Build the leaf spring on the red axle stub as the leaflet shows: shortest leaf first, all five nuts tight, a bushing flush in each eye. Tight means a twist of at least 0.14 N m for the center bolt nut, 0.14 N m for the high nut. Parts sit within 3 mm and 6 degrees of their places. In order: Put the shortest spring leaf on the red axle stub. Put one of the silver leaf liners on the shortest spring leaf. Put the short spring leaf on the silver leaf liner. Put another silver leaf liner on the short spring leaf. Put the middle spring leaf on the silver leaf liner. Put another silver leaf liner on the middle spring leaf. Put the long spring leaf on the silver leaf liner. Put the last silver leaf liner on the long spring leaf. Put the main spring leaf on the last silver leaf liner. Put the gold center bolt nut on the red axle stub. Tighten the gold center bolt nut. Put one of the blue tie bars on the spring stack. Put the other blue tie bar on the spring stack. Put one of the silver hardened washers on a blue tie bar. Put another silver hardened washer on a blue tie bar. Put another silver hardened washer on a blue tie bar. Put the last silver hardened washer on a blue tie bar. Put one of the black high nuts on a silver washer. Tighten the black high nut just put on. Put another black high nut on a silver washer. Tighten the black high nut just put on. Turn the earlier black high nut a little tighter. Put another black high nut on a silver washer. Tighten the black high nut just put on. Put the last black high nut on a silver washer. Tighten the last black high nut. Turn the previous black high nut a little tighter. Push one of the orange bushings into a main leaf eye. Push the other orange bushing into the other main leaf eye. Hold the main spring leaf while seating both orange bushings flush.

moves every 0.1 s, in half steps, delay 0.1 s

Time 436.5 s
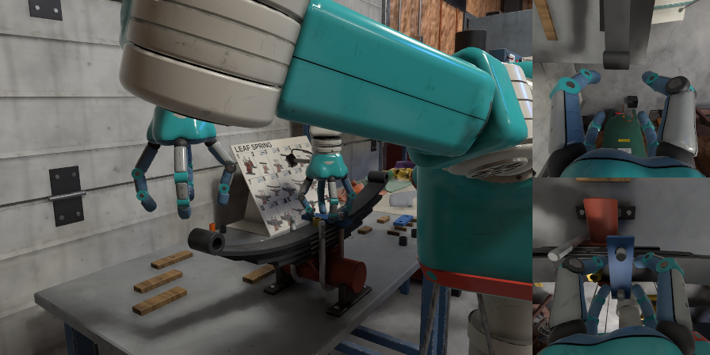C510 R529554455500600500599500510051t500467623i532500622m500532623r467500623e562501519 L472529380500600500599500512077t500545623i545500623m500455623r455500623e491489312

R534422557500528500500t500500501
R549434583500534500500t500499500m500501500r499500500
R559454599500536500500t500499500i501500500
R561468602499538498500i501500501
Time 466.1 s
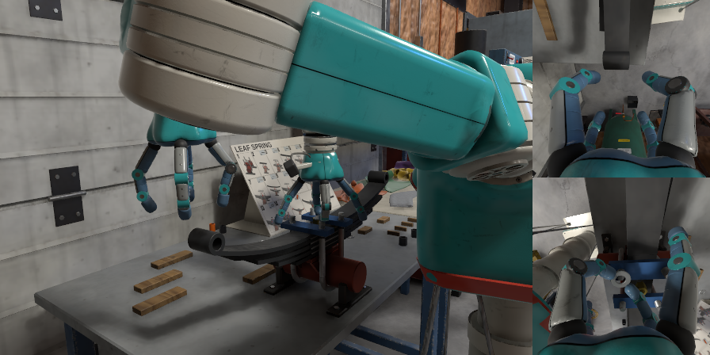C510 R523553435500600500495500600022t500481611i579500620m500517611r420500620e552503501 L472530380500600500599500512077t500545623i545500623m500455623r455500623e491490312

R503500500
R504500502
R505502504
R504502502
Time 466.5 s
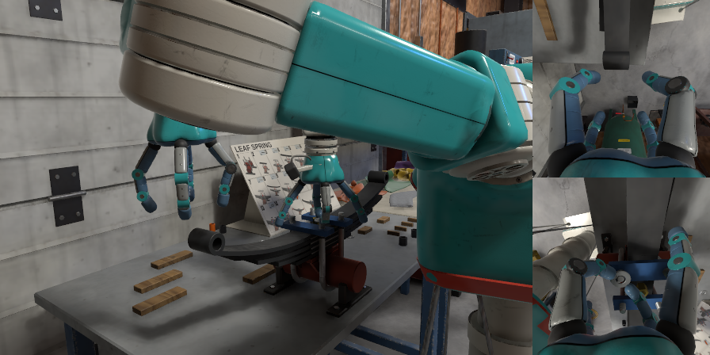C510 R524553435500600500495500600022t500481611i579500620m500517611r420500620e553504501 L472530380500600500599500512077t500545623i545500623m500455623r455500623e491490312

R503500500
R502500499
R500502497
hold
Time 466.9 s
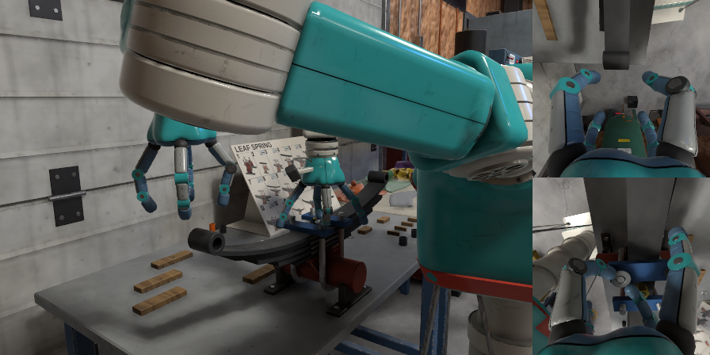C510 R524555435500600500495500600022t500481611i579500620m500517611r420500620e553504502 L472530380500600500599500512077t500545623i545500623m500455623r455500623e491490312

hold
R502498499
hold
hold
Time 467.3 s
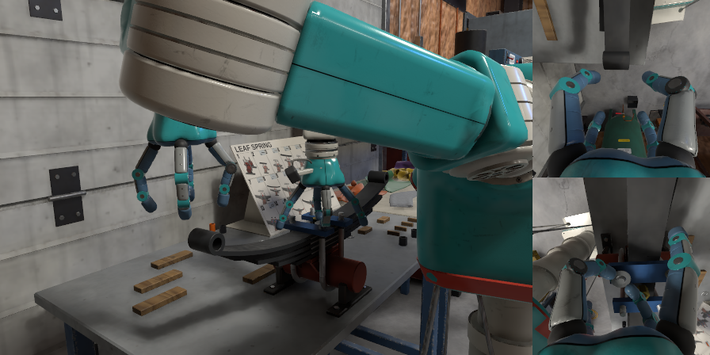C510 R524555435500600500495500600022t500482611i579500620m500517611r420500620e553505502 L472530380500600500599500512077t500545623i545500623m500455623r455500623e491490312

hold
hold
hold
hold
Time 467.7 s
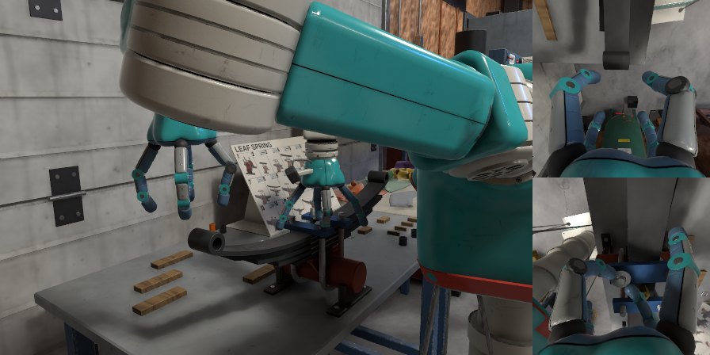C510 R524555435500600500495500600022t500482611i579500620m500517611r420500620e553505502 L472530380500600500599500512077t500545623i545500623m500455623r455500623e491490312

hold
R502500499
R502502499
R502504499
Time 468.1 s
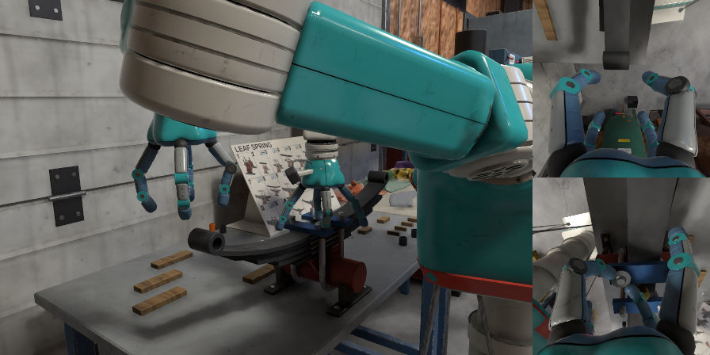C510 R524555435500600500495500600022t500482611i579500620m500517611r420500620e553505502 L472530380500600500599500512077t500545623i545500623m500455623r455500623e491490312

R502504499
R502502499
hold
hold
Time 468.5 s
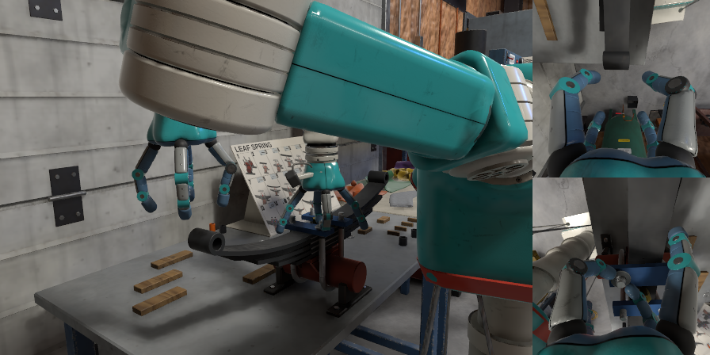C510 R524557435500600500495500600022t500482611i579500620m500517611r420500620e553506502 L472530380500600500599500512077t500545623i545500623m500455623r455500623e491490312

hold
Rt500502499m500498499
Rt500499500m500499500
Rt500498500m500502500
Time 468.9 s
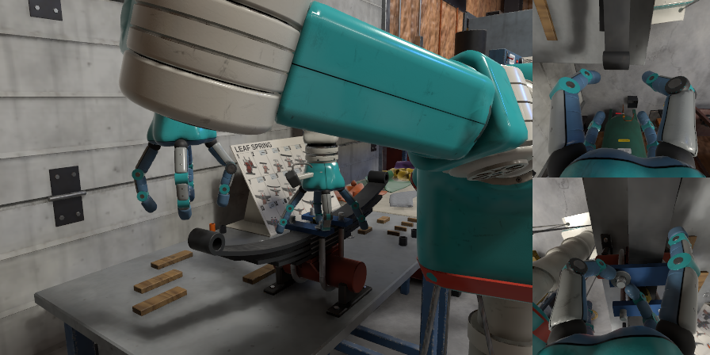C510 R524557435500600500495500600022t500482611i579500620m500517611r420500620e553506502 L472530380500600500599500512077t500545623i545500623m500455623r455500623e491490312

Rt500497500m500503500
Rt500496500i501500499m500505500r499500499
Ri509500495m500505500r491500495
Ri513500492r489500493
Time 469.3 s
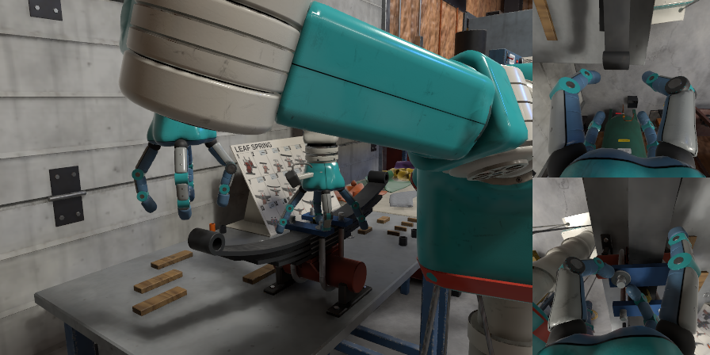C510 R524557435500600500495500600029t500478611i580500620m500520611r420500620e553506502 L472530380500600500599500512077t500545623i545500623m500455623r455500623e491490312

Ri512500492r489500493
R502484499i507500494r491500493
R501462502i505500495
R512450529r496500497
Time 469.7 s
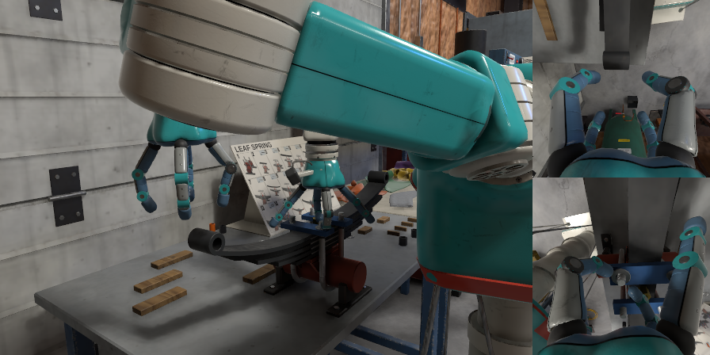C510 R524553435500600500495500600033t500477611i593500611m500523611r406500611e553504502 L472530380500600500599500512077t500545623i545500623m500455623r455500623e491490312

R527456570i503500498
R537464603
R541468612
R544470613
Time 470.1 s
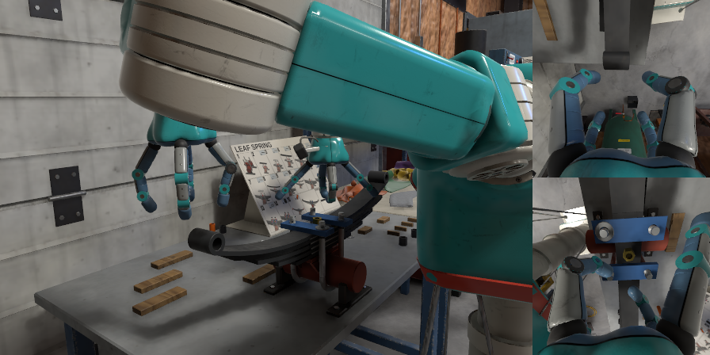C510 R529546452500600500495500600033t500477611i596500608m500523611r404500609e559501514 L472530380500600500599500512077t500545623i545500623m500455623r455500623e491490312

R541470612
R541470612
R541470612
R543472614
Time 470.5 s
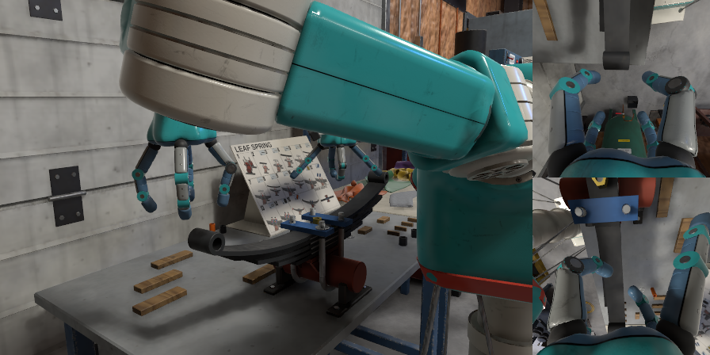C510 R539540477500600499495501600033t500477611i596500609m500523611r404500609e576499535 L472530380500600500599500512077t500545623i545500623m500455623r455500623e491490312

R543474614
R543482614
R541496612
R537526600503500500500
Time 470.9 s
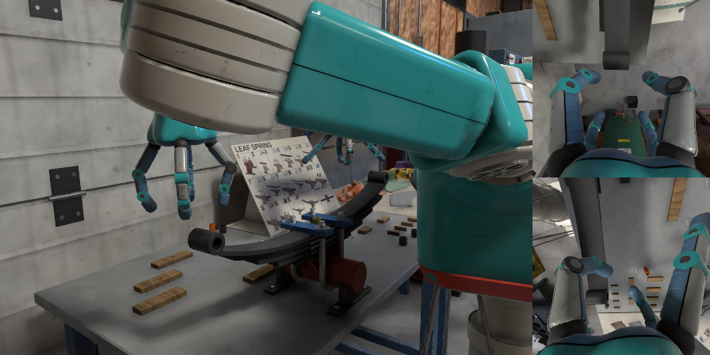C510 R548536503500600499495501600033t500477611i596500609m500523611r404500609e599497548 L472530380500600500599500512077t500545623i545500623m500455623r455500623e491490312

R530566578
R525596562
R519606551
R518608547500502500500
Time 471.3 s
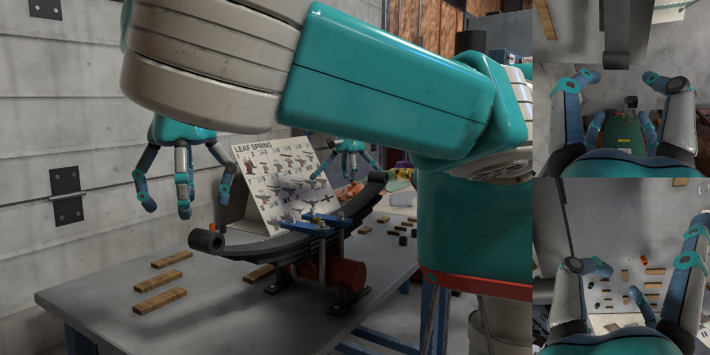C510 R554556521500600500495500600033t500477611i596500609m500523611r404500609e619505553 L472530380500600500599500512077t500545623i545500623m500455623r455500623e491490312

R520610545
R517600542
R515586536
R511564527
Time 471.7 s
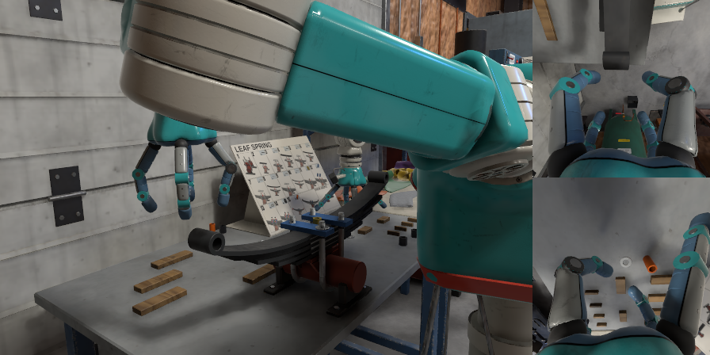C510 R557576530500600499495501600033t500477611i596500609m500523611r404500609e625512553 L472530380500600500599500512077t500545623i545500623m500455623r455500623e491490312

R508538517
R505520509
hold
hold
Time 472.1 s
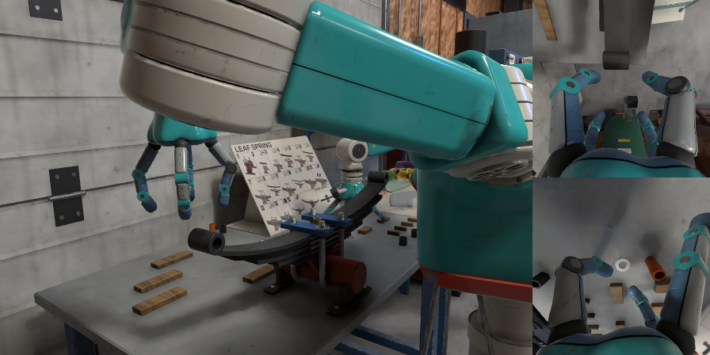C510 R558585533500600500495500600033t500477611i596500609m500523611r404500609e627517552 L472530380500600500599500512077t500545623i545500623m500455623r455500623e491490312

hold
hold
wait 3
R501518502t500498500m500502500
R501538504
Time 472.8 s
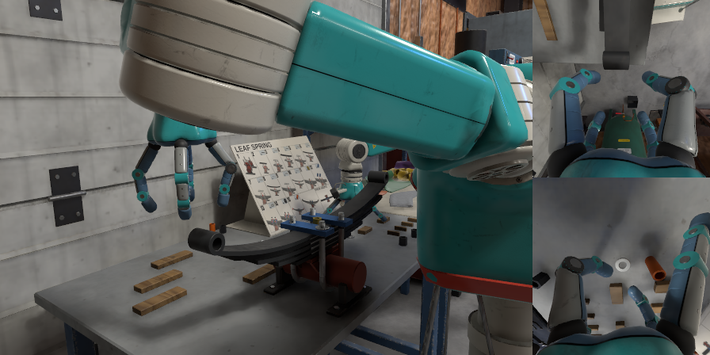C510 R558585533500600500495500600033t500477611i596500609m500523611r404500609e627517552 L472530380500600500599500512077t500545623i545500623m500455623r455500623e491490312

R500538503
R500526500m500501500
R502512499
hold
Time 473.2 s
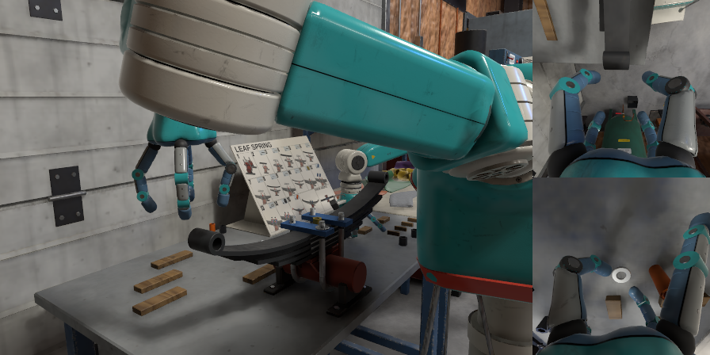C510 R558593534500600500495500600036t500475611i596500609m500525611r404500609e626521552 L472530380500600500599500512077t500545623i545500623m500455623r455500623e491490312

hold
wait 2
R500500500
R500504500
R502506499
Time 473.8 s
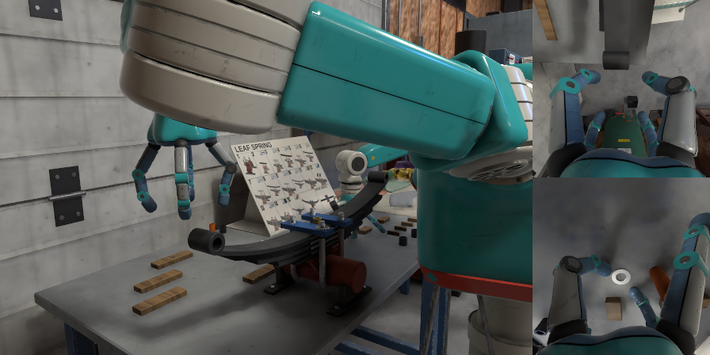C510 R558594534500600500495500600037t500475611i596500609m500525611r404500609e626522551 L472530380500600500599500512077t500545623i545500623m500455623r455500623e491490312

R502508499
R503508500
R502496499m500501501
hold
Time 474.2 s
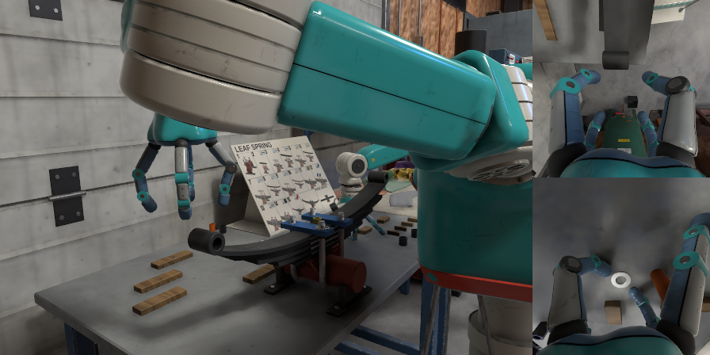C510 R558595534500600500495500600036t500475610i596500609m500524610r404500609e626522551 L472530379500600500599500512077t500545623i545500623m500455623r455500623e491490312

Rt500500501
Rm500501501
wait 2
Rt500503500m500497501
R503498500t500505500m500496501
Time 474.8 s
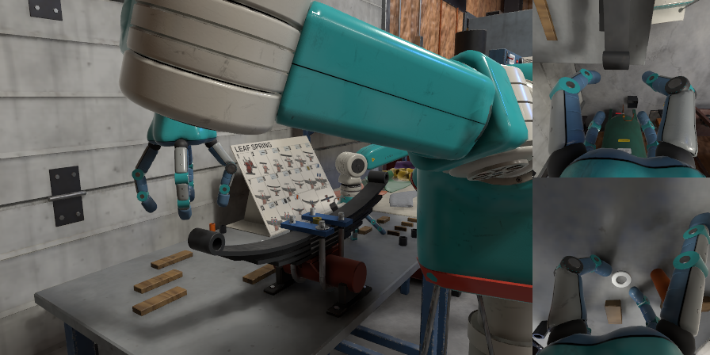C510 R558595534500600500495500600036t500475611i596500609m500525611r404500609e626522551 L472530380500600500599500512077t500545623i545500623m500455623r455500623e491490312

Rm500495500
R502500499t500504500m500495500
Rt500503500m500495500
Rt500503500m500496500
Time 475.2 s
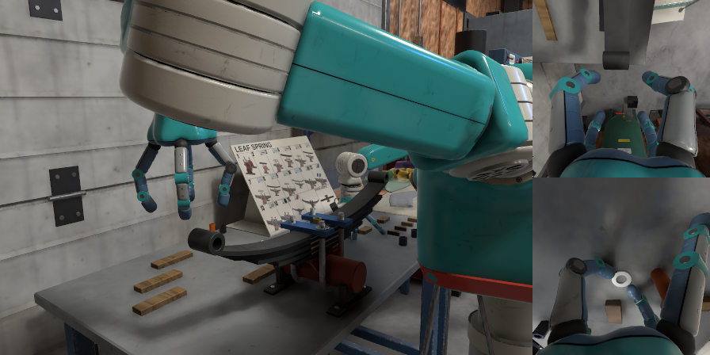C510 R558595534500600500495500600024t500481611i596500609m500519611r404500609e626522551 L472530380500600500599500512077t500545623i545500623m500455623r455500623e491490312

Rt500503500m500496500
Rt500500499m500499499
Rt500502498i498500501m500495497r502500501
Ri495500504r505500504
Rt500503499i495500504m500495498r505500504
R502496499i495500504r505500504
R500490500i495500504r505500504
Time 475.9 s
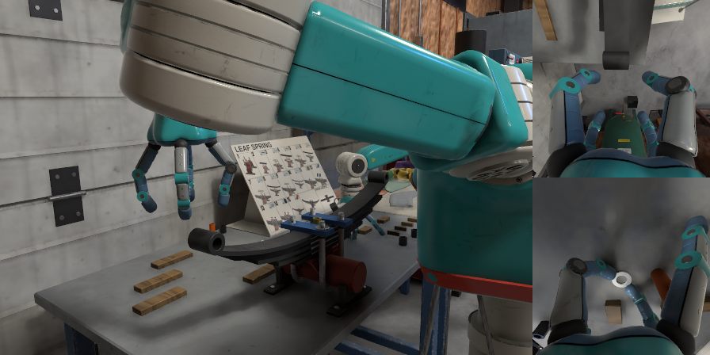C510 R558595534500600500495500600022t500482610i593500612m500517610r407500611e626522551 L472530380500600500599500512077t500545623i545500623m500455623r455500623e491490312

R500480500i495500504r505500504
R500458500i495500504m500495497r505500504
R498436497i495500504r506500504
R474420480500510500500i497500502r504500503
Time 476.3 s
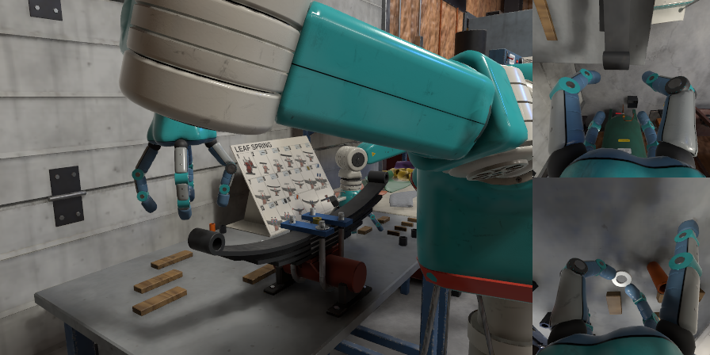C510 R558587534500600500495500600022t500482611i587500616m500517610r413500616e627518552 L472530380500600500599500512077t500545623i545500623m500455623r455500623e491490312

R444412460500520500500i499500500m500495498
R426412446500526500500
R419418441500530500500i499500500r499500499
R417420438500532500500i496500502r498500499
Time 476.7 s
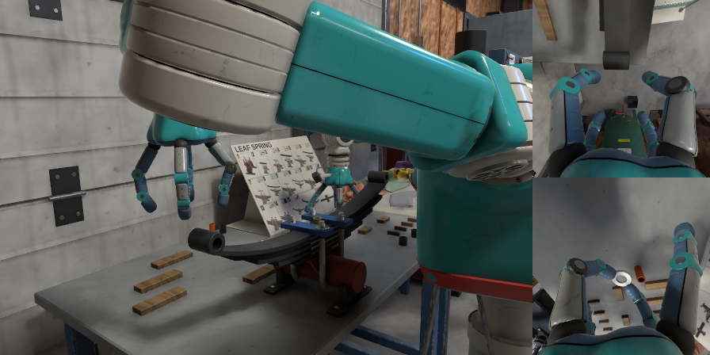C510 R545571525500600500511500599022t500482611i585500617m500517611r415500618e616516552 L472530380500600500599500512077t500545623i545500623m500455623r455500623e491490312

R414420438500530500500t500504498i495500503
R415420439500530500500i495500503r501500500
R417422438500532500500r501500500
R419426431500534500500
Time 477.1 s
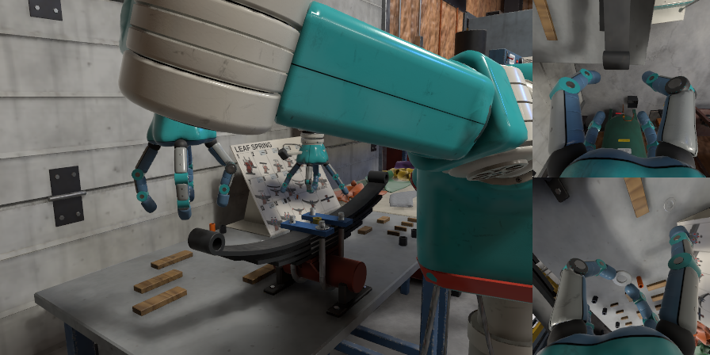C510 R526554511500600500535500594021t500482611i580500620m500517611r415500617e593511545 L472530380500600500599500512077t500545623i545500623m500455623r455500623e491490312

R424430422500538500500r503500502e411444440
R441450404500546500500r505500503e421446437
R460472387500554500500
R483496377498558501500
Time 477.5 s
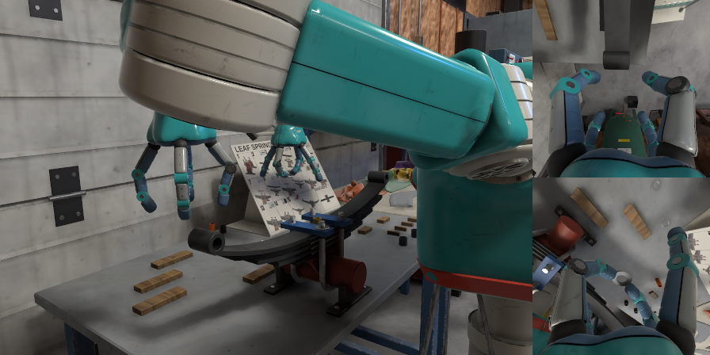C510 R511542492501600500563499578021t500482611i579500621m500517611r418500619e573501532 L472530380500600500599500512077t500545623i545500623m500455623r455500623e491490312

R498510373500560503500
R506520374500558500500
R507520375500558500500
R507516391500552500500 L502498499
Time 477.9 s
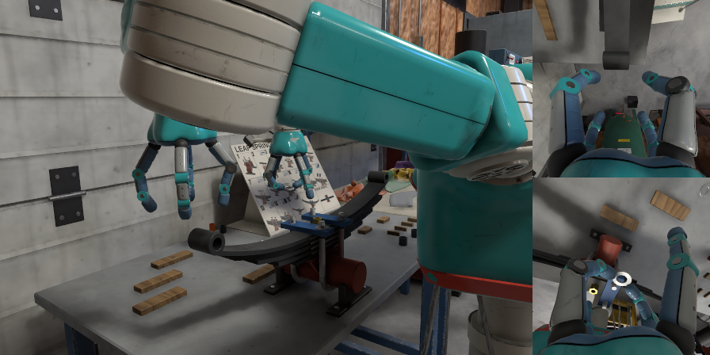C510 R511546460500600500593500538021t500482611i579500621m500517611r420500620e559501514 L472530380500600500599500512077t500545623i545500623m500455623r455500623e491490312

R507512411500542500500
R505510438498530501500
R503504462498518501500
R501500482
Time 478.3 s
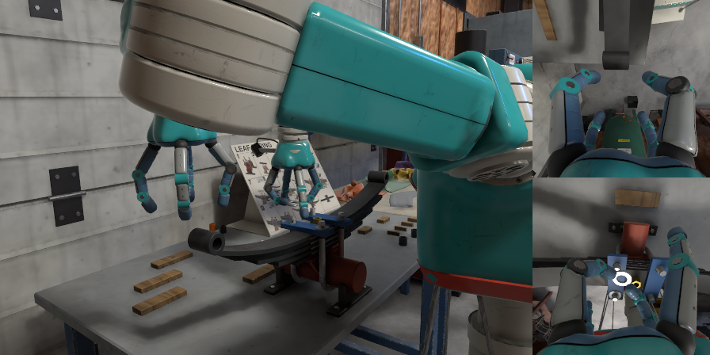C510 R512548446500600500599500516021t500482611i579500621m500517611r420500620e554502506 L472530380500600500599500512077t500545623i545500623m500455623r455500623e491490312

R501498494500504500500
hold
hold
hold
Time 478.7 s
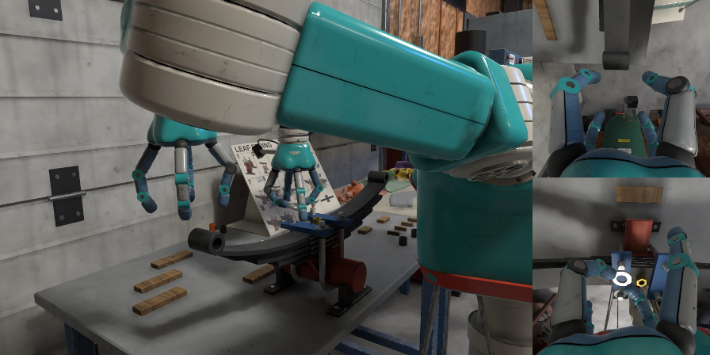C510 R512549445500600500599500513021t500482611i579500621m500517611r420500620e554502504 L472530380500600500599500512077t500545623i545500623m500455623r455500623e491490312

hold
hold
R497506502
R494516505
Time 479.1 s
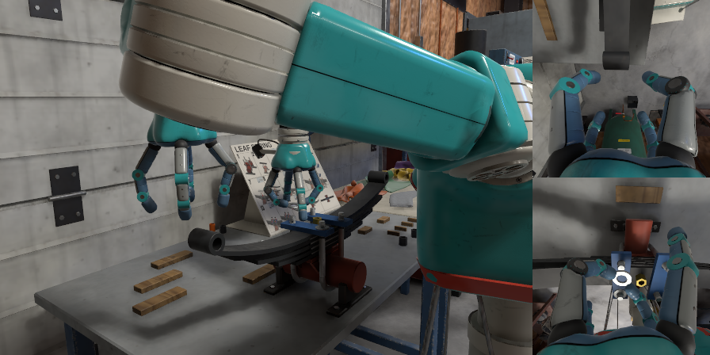C510 R511549445500600500599500513021t500482611i579500621m500517611r420500620e554503504 L472530380500600500599500512077t500545623i545500623m500455623r455500623e491490312

R494516502
R497510500
R502504499
R502502499
